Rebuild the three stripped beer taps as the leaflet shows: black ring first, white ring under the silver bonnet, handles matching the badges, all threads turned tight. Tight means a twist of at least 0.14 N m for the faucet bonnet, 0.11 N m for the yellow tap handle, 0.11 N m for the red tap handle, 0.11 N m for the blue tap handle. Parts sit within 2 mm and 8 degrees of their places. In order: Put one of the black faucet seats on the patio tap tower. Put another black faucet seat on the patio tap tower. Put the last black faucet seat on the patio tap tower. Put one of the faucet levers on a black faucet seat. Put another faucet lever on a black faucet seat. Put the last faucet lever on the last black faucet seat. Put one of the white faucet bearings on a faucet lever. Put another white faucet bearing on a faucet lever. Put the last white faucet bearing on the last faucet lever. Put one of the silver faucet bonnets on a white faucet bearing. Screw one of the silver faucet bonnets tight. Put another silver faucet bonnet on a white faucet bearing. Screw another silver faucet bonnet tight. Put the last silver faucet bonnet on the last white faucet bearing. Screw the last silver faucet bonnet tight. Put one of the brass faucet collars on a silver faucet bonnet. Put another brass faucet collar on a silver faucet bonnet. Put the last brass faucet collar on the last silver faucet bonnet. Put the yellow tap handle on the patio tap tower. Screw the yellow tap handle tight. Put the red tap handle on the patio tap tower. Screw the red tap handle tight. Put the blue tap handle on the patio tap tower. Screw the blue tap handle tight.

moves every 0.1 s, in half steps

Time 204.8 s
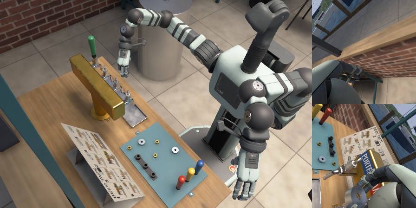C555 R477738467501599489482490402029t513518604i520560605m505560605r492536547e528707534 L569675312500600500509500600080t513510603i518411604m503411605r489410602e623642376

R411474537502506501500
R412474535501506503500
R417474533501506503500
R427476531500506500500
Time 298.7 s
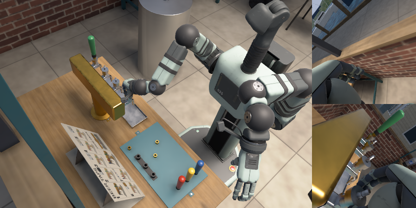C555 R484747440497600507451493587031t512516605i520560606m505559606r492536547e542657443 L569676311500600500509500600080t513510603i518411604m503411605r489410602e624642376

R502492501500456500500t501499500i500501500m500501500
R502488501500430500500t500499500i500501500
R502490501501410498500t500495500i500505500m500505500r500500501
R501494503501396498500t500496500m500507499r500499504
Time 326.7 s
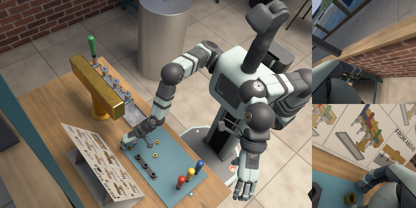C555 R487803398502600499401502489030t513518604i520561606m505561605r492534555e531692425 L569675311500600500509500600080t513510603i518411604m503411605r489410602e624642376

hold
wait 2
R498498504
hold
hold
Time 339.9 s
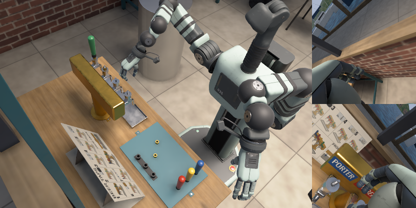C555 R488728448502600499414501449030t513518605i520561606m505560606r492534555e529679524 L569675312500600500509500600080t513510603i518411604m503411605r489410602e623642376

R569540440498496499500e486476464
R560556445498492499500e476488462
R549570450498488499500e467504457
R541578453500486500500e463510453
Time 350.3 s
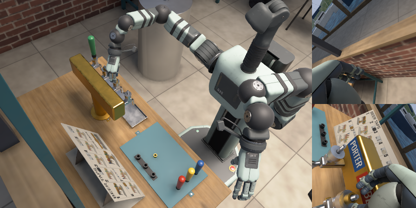C555 R467740459502600499475499403025t512520605i520558606m506557605r492534554e522693524 L569675312500600500509500600080t513510603i518411604m503411605r489410602e624642376

R551462460500516500500t500498500i500503500
R569472445500522500500r500500501
R578484436500524500500
R576498430500520500500
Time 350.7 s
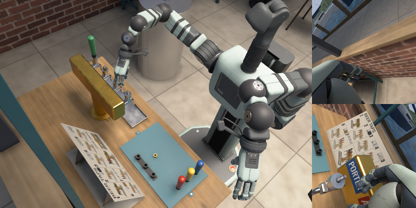C555 R481734447502600499461500408029t512519605i520561606m506560605r492534555e523692525 L569675312500600500509500600080t513510603i518411604m503411605r489410602e624642376

R570510425500514500500
R562528423498504499500e481480462
R552544425498496499500
R547558431498494499500
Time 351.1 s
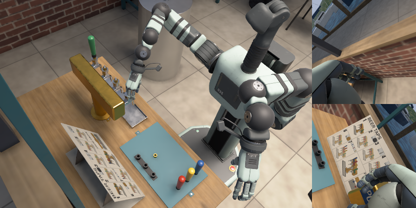C555 R493740431502600499457500410029t512518605i520561606m506560605r492534555e520687518 L569675312500600500509500600080t513510603i518411604m503411605r489410602e623642376

R543568439500492500500
R541574442500490500500
R540574441497490501500
R540574441497490501500
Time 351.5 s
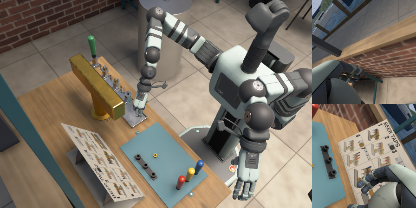C555 R502756417502600499463500407029t512518605i520561606m506560605r492534555e514686506 L569675312500600500509500600080t513510603i518411604m503411605r489410602e623642376

R540574441500490500500
R540574441500490500500
R540574441500492500500e474532421
R539574443498492499500
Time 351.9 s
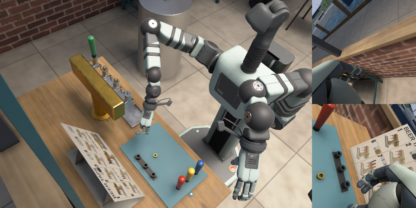C555 R510772404502600500469501405029t512518605i520561606m506560605r492534555e507690488 L569675311500600500509500600080t513510603i518411604m503411605r489410602e623642376

R539574443497490501500
R539574443499490502500
R538574445500492500500
R530574457500494500500
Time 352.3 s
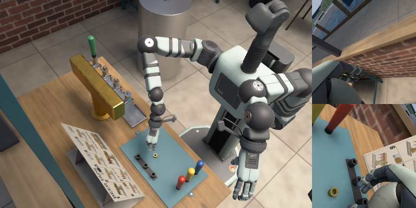C555 R518789391502600500476500403029t512518605i520561606m506560605r492534555e505699470 L569675311500600500509500600080t513510603i518411604m503411605r489410602e624642376

R520572472499494502500
R511554487
R504534497
R502514501e499520502
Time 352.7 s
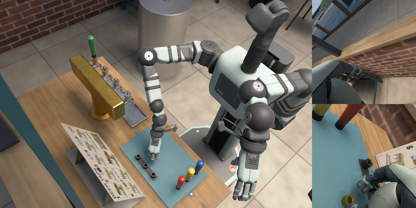C555 R520802387501600500478500402029t512518605i520561606m506560605r492534555e506708462 L569675311500600500509500600080t513510603i518411604m503411605r489410602e624642376

Re498512504
hold
hold
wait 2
R501500503
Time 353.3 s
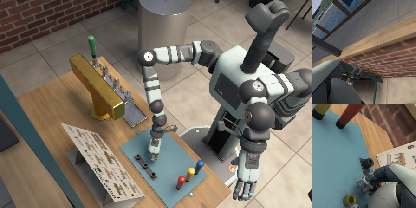C555 R520802387501600500478500402029t512518605i520561606m506560605r492534555e505709463 L569675311500600500509500600080t513510603i518411604m503411605r489410602e623642376

hold
hold
R499498502
hold
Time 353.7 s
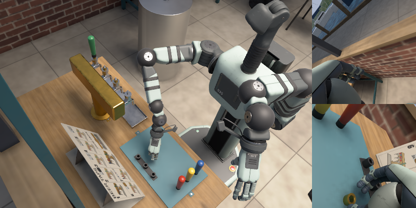C555 R520802388501600500478500402029t512518605i520561606m506560605r492534555e505709463 L569675311500600500509500600080t513510603i518411604m503411605r489410602e623642376

hold
R502508501
R501516503
R501520503
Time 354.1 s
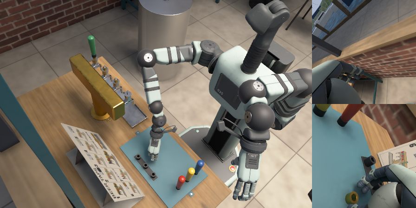C555 R520805388501600500478500402029t512518605i520561606m506560605r492534555e505710463 L569675311500600500509500600080t513510603i518411604m503411605r489410602e623642376

R502518501t500504500i500497500m500498500
R502510501t500507500i500494500m500495500
Rt500507500i500494500m500495500
Rt500506500i500494500m500494500
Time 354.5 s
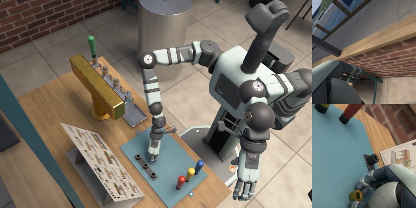C555 R520807388501600500478500402018t512525605i520555606m506556605r492534555e505712463 L569675311500600500509500600080t513510603i518411604m503411605r489410602e623642376

Rt500506500i500494500m500494500
Rt500506500i500494500m500494500
Rt500502499i500498499m500499499
Rt501507498i500497499m499498499r500500499
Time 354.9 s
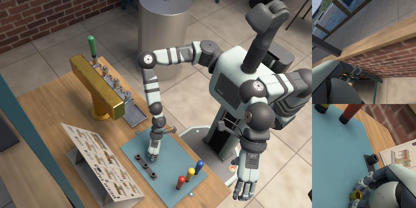C555 R520807388501600500478500402014t512526605i520552606m506552606r492534555e505712463 L569675311500600500509500600080t513510603i518411604m503411605r489410602e623642376

Rt501509497i499497498m499498498r500500498
R502498501i499496499m500497499
R502486501i499495499m500497499r500500498
R501472503r500500498
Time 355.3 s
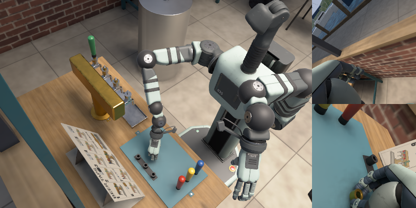C555 R520805388501600500478500402012t512528605i520553606m505552605r492534553e505711463 L569675311500600500509500600080t513510603i518411604m503411605r489410602e623642376

R499448506
R495426511i499494498r500500498
R485414522
R477412533e499446562
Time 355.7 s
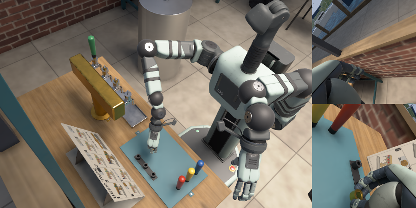C555 R517789391501600499478500402012t512528605i520552606m505552605r492534551e505700469 L569675311500600500509500600080t513510603i518411604m503411605r489410602e623642376

R469414545t502507498r500501499
R464420551
R462424555
R462424555
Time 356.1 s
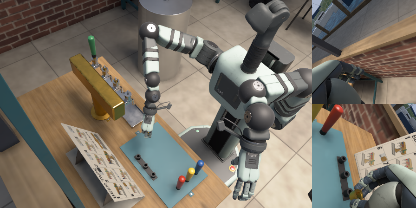C555 R509771403501600499478499402012t512527605i520552606m505551605r492535550e507691486 L569675312500600500509500600080t513510603i518411604m503411605r489410602e624642376

R461424557t501506499i499496499
R461424557m500498500
R462424555
R462424555
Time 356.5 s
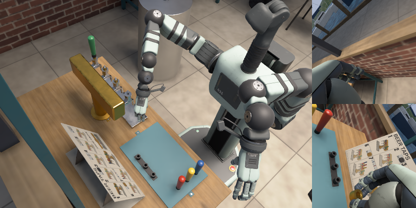C555 R501755415502600499479499402012t512527605i520552606m505552606r492535550e512686503 L569675312500600500509500600080t513510603i518411604m503411605r489410602e624642376

R462424555m500498499e524500556
R462424555t501507498i499495499
R458430560
R456436563i499495498
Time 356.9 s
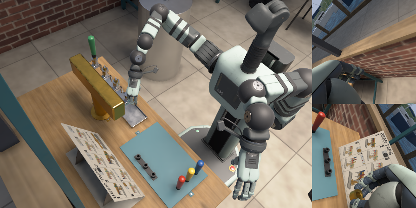C555 R492739428502600498479499402012t512527605i520552606m505552606r492535550e518686515 L569675312500600500509500600080t513510603i518411604m503411605r489410602e623642376

R457450561
R461462557t502507498
R470476543
R482488527
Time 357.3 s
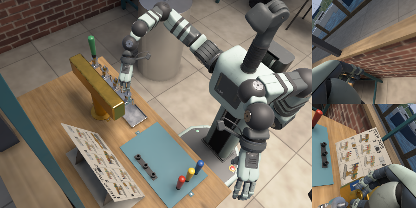C555 R484732439502600498479498402012t512527605i520552605m505551605r492535550e521687520 L569675312500600500509500600080t513510603i518411604m503411605r489410602e623642376

R494494513
R501498503
hold
hold
hold
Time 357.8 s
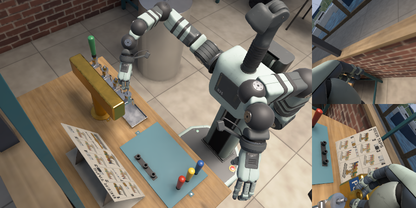C555 R483732440502600499479499402012t512527605i520552605m505551605r492535550e522687521 L569675312500600500509500600080t513510603i518411604m503411605r489410602e623642376

hold
hold
hold
R504498497
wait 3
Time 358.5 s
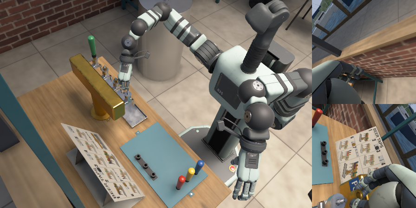C555 R483732440502600499479499402012t512527605i520552605m505551605r492535550e522687521 L569675312500600500509500600080t513510603i518411604m503411605r489410602e623642376

R504508502
R505518503
R505524503
R504528502
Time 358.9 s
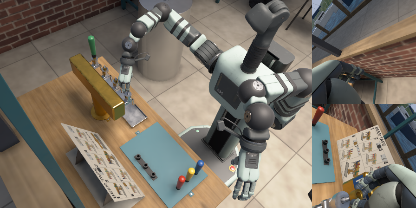C555 R483737440502600499479499402012t512527605i520552605m505551605r492535550e521689521 L569675312500600500509500600080t513510603i518411604m503411605r489410602e623642376

R502532501
R503532499
R504526500
R504518500
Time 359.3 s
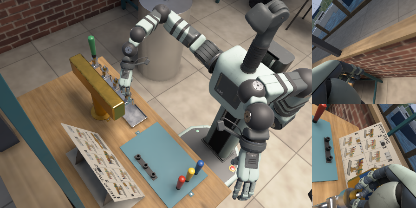C555 R483743440502600499479499402012t512527605i520552605m505551605r492535550e521691522 L569675312500600500509500600080t513510603i518411604m503411605r489410602e623642376

hold
hold
R503498499t500507498
hold
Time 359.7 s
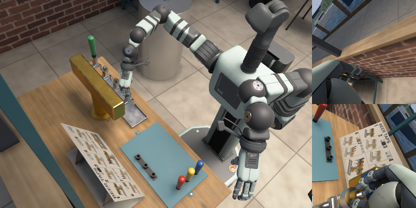C555 R483744440502600499479499402012t512527605i520552605m505551605r492535550e521692522 L569675312500600500509500600080t513510603i518411604m503411605r489410602e623642376

Rt500505499i499496499
Rt501502500i500499500m500499500
Rt501500500i500501500m500501500
Rt501500500
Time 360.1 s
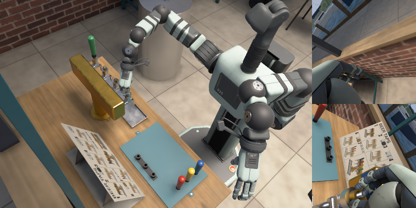C555 R483744440502600499479499402014t512526605i520554606m505552606r492535550e521692522 L569675312500600500509500600080t513510603i518411604m503411605r489410602e623642376

Rt501499500i500501500m500501500
Rt500499500i500501500m500501500
Rt500497500i500503500m500504500
R503492499t500494500i500505500m500506500r500500502
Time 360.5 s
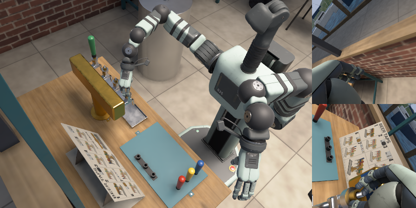C555 R483744440502600499479499402018t512524605i520556606m505555606r492535550e521692522 L569675312500600500509500600080t513510603i518411604m503411605r489410602e623642376

R503486499r500499503
R502476501t500497500i500501500m500502500r500499504
R505464498500498500500r500499503
R522454482r500500502
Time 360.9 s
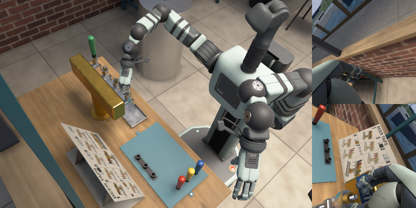C555 R484738440502600498480499402025t512520605i520558606m505558606r492534554e521690522 L569675312500600500509500600080t513510603i518411604m503411605r489410602e623642376

R539456461500498500500
R557482443500496500500t500497500i499503500m500503500r500500501
R567512430500494500500t500494500i499507500m500507500e484484465
R571526428500494500500t500491500i500509500m500509500
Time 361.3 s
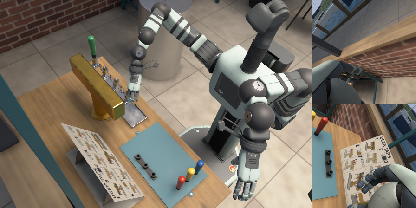C555 R496736426502600499483499401033t512516605i520562606m505563606r492534555e520684516 L569675312500600500509500600080t513510603i518411604m503411605r489410602e623642376

R571528428500494500500t501493499
R571528428498494499500
R571528428498494499500
R571528428500494500500
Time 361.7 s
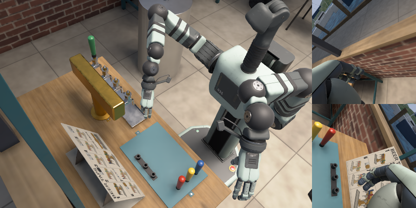C555 R511743410502600499487500401044t513511604i520567606m505568606r492534555e516679504 L569675312500600500509500600080t513510603i518411604m503411605r489410602e623642376

R571528428500494500500
R571528428498494499500e486488413
R570528429498494499500e491494409
R570526429500494500500e498494403
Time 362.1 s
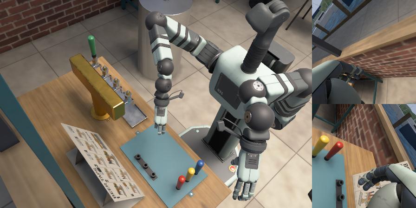C555 R526749394503600500492500400044t513511604i520567606m505568606r492534555e513675484 L569675311500600500509500600080t513510603i518411604m503411605r489410602e623642376

R570526429499494502500
R571528428499494502500
R570528429500494500500
R570526429498494499500
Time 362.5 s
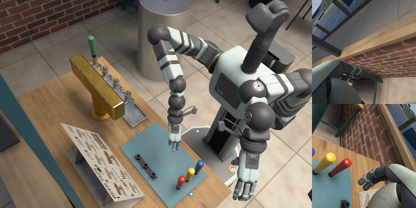C555 R540755378502600500496500400044t513511604i520567606m505568606r492534555e516674462 L569675311500600500509500600080t513510603i518411604m503411605r489410602e623642376

R568526429498494499500e526520406
R567528430500494500500e532524407
R566530432500494500500e537526411
R560536440
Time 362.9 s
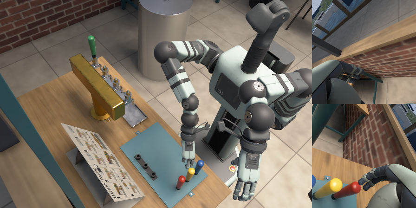C555 R555762362502600501500501400044t513511604i520567606m505568606r492534555e523679441 L569676311500600500509500600080t513510603i518411604m503411605r489410602e624642376

R550542453497496501500
R528538474
R508528493
R499514502
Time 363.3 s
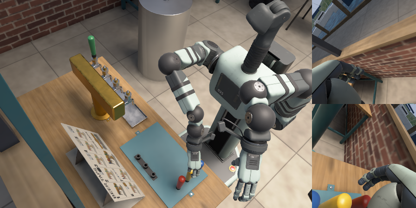C555 R560770356502600500502500400044t513511604i520567606m505568606r492534555e528684432 L569676311500600500509500600080t513510603i518411604m503411605r489410602e624642376

hold
hold
hold
hold
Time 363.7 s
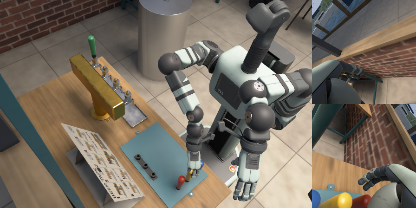C555 R560770356502600500502500400044t513511604i520567606m505568606r492534555e527685432 L569676311500600500509500600080t513510603i518411604m503411605r489410602e624642376

hold
R500498504
R499498506
hold
hold
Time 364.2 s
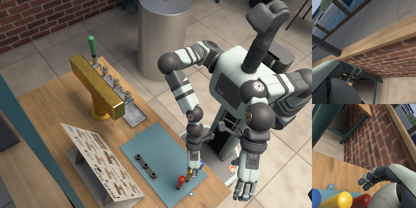C555 R559770357502600500502500400044t513511604i520567606m505568606r492534555e527685432 L569676311500600500509500600080t513510603i518411604m503411605r489410602e624642376

hold
R501510503
R500522504
R500538504
